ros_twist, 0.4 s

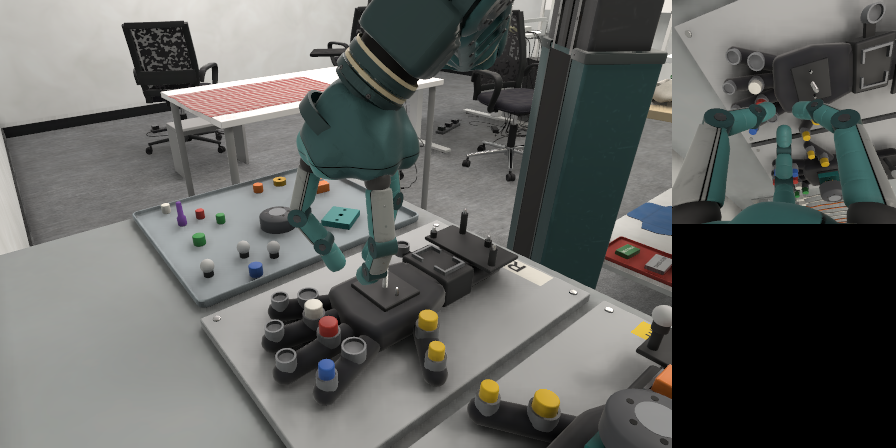R 238 491 106, 0 0 -100, -100 6 0, 23, tips 0 -20 152, 17 10 152, -17 10 152. Base. Camera 211 845 332, 12 -88 -47, -99 -12 -3

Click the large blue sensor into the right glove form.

twist: {linear: {x: 0.149, y: -0.083, z: -0.024}, angular: {x: 0.00, y: 0.01, z: -0.72}}
gripper: {position: 0.024}
thumb: {thumb_x: 0.000, thumb_y: 0.000, thumb_z: 0.000}
index: {index_x: 0.000, index_y: 0.000, index_z: 0.000}
middle: {middle_x: 0.000, middle_y: 0.000, middle_z: 0.000}
cmd_vel: {linear: {x: 0.000, y: 0.000}, angular: {z: 0.000}}
